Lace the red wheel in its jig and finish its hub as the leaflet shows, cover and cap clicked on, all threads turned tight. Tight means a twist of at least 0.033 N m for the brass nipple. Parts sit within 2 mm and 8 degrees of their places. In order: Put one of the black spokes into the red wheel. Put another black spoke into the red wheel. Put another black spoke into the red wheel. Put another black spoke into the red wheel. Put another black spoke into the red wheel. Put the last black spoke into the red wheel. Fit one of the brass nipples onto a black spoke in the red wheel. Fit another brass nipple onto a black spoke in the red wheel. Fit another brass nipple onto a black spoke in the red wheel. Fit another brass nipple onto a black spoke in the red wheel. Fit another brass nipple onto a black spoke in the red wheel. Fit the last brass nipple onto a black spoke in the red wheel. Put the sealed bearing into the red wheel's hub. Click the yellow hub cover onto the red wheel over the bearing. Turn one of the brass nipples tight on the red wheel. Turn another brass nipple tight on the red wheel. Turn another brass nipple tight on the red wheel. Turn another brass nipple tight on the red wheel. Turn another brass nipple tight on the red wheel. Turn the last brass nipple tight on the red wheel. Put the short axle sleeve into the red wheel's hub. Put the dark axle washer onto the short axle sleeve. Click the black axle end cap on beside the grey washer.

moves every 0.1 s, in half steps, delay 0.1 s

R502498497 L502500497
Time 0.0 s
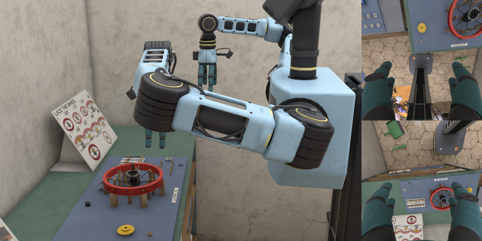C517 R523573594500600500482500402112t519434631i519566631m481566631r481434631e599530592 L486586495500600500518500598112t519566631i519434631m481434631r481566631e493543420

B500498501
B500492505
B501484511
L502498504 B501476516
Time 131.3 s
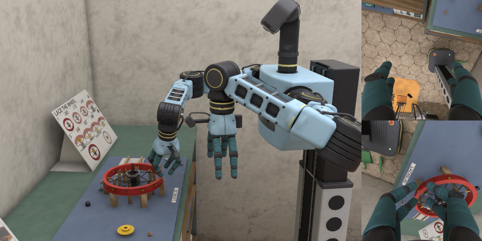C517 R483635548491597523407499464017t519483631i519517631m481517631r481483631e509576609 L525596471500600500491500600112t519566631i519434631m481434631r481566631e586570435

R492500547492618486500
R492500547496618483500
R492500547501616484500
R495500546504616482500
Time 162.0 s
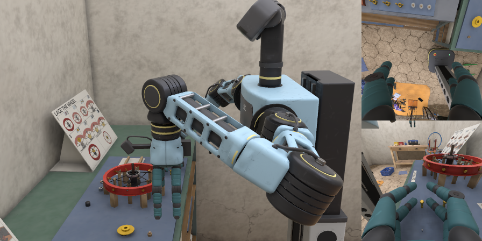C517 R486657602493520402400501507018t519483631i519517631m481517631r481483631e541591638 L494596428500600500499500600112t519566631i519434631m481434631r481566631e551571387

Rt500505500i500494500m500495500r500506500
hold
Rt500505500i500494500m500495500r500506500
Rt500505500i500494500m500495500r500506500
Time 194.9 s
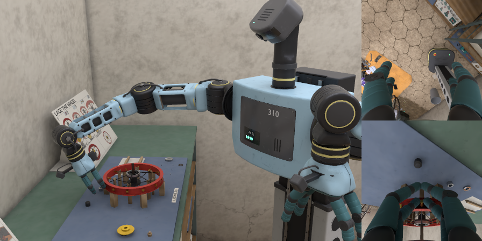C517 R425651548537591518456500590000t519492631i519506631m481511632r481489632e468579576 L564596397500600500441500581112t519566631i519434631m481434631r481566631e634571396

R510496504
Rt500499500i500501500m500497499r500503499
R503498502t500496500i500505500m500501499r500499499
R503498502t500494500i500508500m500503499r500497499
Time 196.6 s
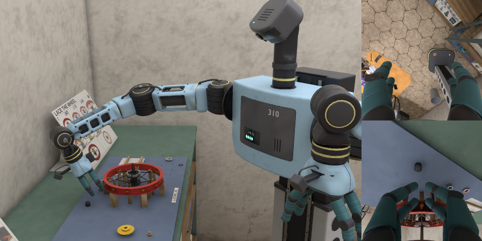C517 R423652547537591518456500590013t519486631i519514631m481515630r481485631e467580573 L564596397500600500441500581112t519566631i519434631m481434631r481566631e634571396

hold
R502498501t500504500i500495500m500496500r500504500
hold
Rt500504500r500504500
Rt500505500i500495500m500496500r500504500
Ri500495500r500504500
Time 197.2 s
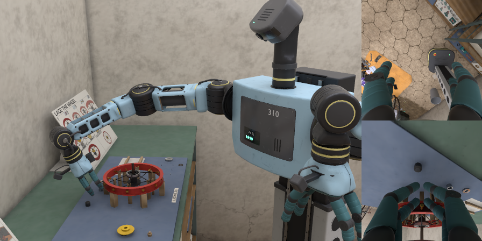C517 R423652547537591518456500590004t519490631i519510631m481511630r481489631e467580573 L564596397500600500441500581112t519566631i519434631m481434631r481566631e634571396

Rt500505500i500495500m500496500r500504500
Ri500496500m500496500r500504500
R506500501t500503500m500496501r500504500
R510500504t500501499i500498499m500500501r500501500
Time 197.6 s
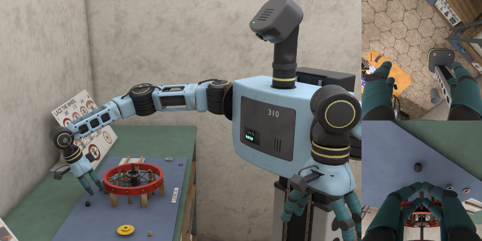C517 R423652547537591518456500590000t519494632i519507632m481507631r481493631e467580573 L564596397500600500441500581112t519566631i519434631m481434631r481566631e634571396

R511498505t500505498i500493497m500496498r500505498
R512496507i500492497m500495497r500506497
R510496506
R510498506r500505498
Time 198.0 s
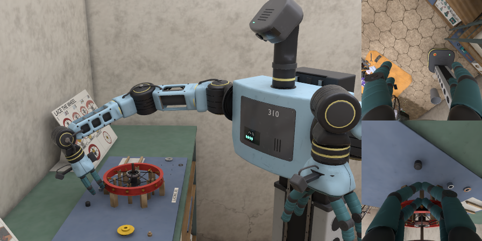C517 R424652548537591518456500590000t519494631i519506632m481507631r481494631e467580575 L564596397500600500441500581112t519566631i519434631m481434631r481566631e634571396

R508498503
R506498501i500494497
Rt500504498
hold
R500498500
R495498497t500503498i500494497m500496498r500504498
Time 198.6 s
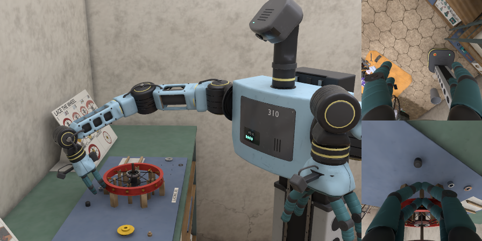C517 R425652548537591518456500590000t519494631i519506632m481507631r481494631e468580576 L564596397500600500441500581112t519566631i519434631m481434631r481566631e634571396

R489500495t500500499i500498498m500499499r500501499
R487502494t500494500i500505499m500504500r500495500
R492502495t500490500i500509500m500508500r500492500
R495500497i500509500r500492500
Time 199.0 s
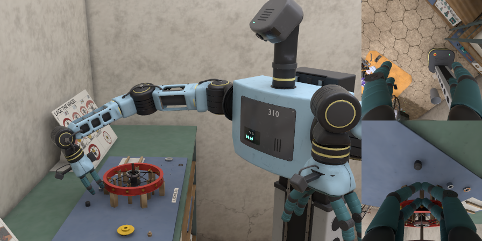C517 R423652547537591518456501590000t519492631i519507631m481508631r481493631e467580574 L564596397500600500441500581112t519566631i519434631m481434631r481566631e634571396

Rt500495500
Ri500503500
hold
Rt500501500
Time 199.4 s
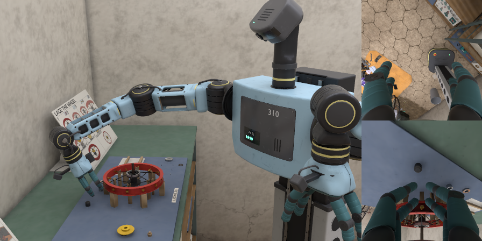C517 R423652547537591518456500590015t519485631i519516631m481515631r481485631e467580572 L564596397500600500441500581112t519566631i519434631m481434631r481566631e634571396

Ri500499500
hold
R502486501
R498460499
R498426499
R498396499
R500374500
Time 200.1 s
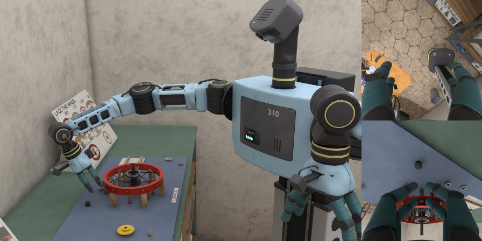C517 R422647547537591518456500590014t519485631i519515631m481515631r481485631e467578573 L564596397500600500441500581112t519566631i519434631m481434631r481566631e634571396

R502364501
R504374500
R504398500
R503432502
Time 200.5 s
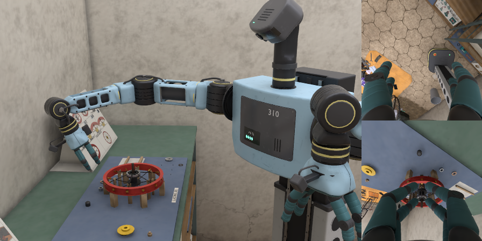C517 R422623546536592517456501590014t519485631i519515631m481515631r481485631e468571576 L564596397500600500441500581112t519566631i519434631m481434631r481566631e634571396

R502464501
hold
R502496501
hold
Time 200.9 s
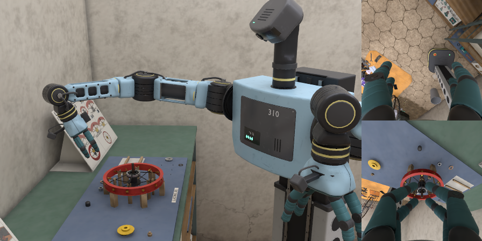C517 R422616546537591517456501590014t519485631i519515631m481515631r481485631e468569576 L564596397500600500441500581112t519566631i519434631m481434631r481566631e634571396

hold
R503494502e499488497 L502494501
R502482501e501476498 L502482501e498482499
R503464499e499460497 L502464501e498464499
R503450499e499452497 L503452502e498452499
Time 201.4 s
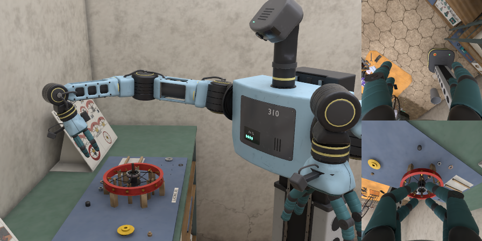C517 R422615547537591518456500590014t519485631i519515631m481515631r481485631e468566576 L563595397500600500441500581112t519566631i519434631m481434631r481566631e634568396

R503448502e498448499 L503448502e500448500
R503458502e498458499 L503458502e498458499
R502476501
hold
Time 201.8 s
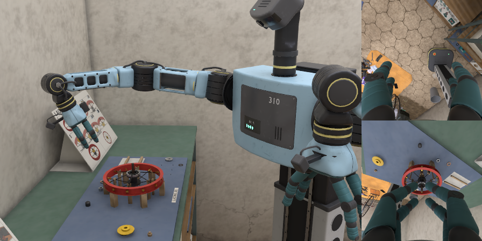C517 R422607547537591518456500590014t519485631i519515631m481515631r481485631e468559576 L564587397500600500441500581112t519566631i519434631m481434631r481566631e634562396

hold
hold
hold
hold
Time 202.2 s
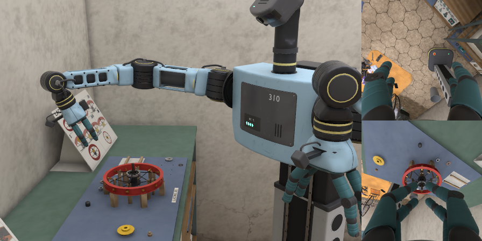C517 R422606546537591518456500590014t519485631i519515631m481515631r481485631e468558575 L564586397500600500441500581112t519566631i519434631m481434631r481566631e634561396

B500500497
B501500488
B503501475
B504501462
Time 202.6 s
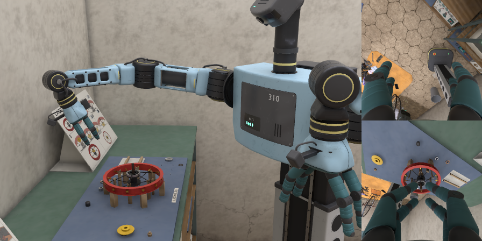C517 R423606550538591517459500591014t519485631i519515631m481515631r481485631e469558577 L561586398500600500443500582112t519566631i519434631m481434631r481566631e633561395

B505501452
B506501443
B507502435
B507502428
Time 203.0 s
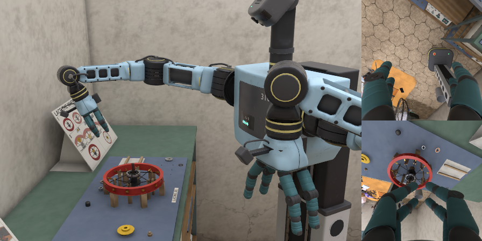C517 R430606576540591510476500597014t519485631i519515631m481515631r481485631e480558595 L538586401500600500459500591112t519566631i519434631m481434631r481566631e607561386

B507502424
B508502423
B508502424
B507501427
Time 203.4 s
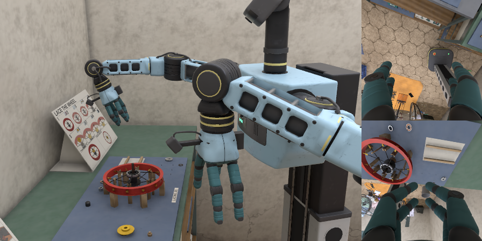C517 R445606606541591500499501600014t519485631i519515631m481515631r481485631e499558613 L511586411500600500481500598112t519566631i519434631m481434631r481566631e574561381

B507501431
B506502438
R503498499502500501500 B505502446
B504501457
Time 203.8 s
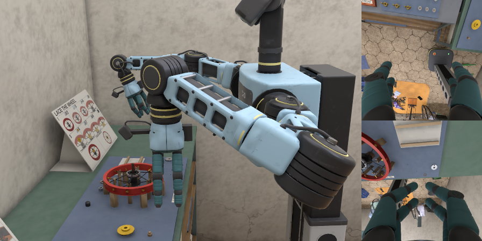C517 R463606629540591492518500598014t519485631i519515631m481515631r481485631e518558625 L491586425500600500500500600112t519566631i519434631m481434631r481566631e547561382

B504501468
B502500480
L501500498
hold
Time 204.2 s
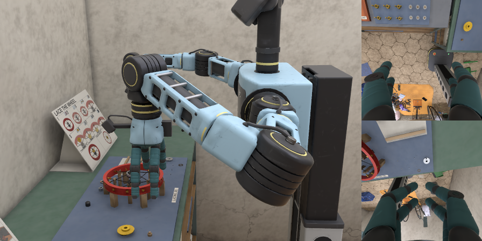C517 R470606636540591490524500597014t519485631i519515631m481515631r481485631e524558628 L484586430500600500507500600112t519566631i519434631m481434631r481566631e538561384

R506498499
hold
hold
hold
